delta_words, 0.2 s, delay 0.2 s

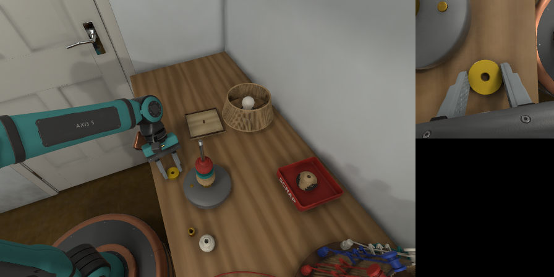R -166 623 393, 24 88 -41, -86 0 -50, 42. Camera 1441, -6 76 65, 100 7 0

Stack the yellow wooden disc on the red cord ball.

R right 1 up 41 away 1 tipaway 0 close 5
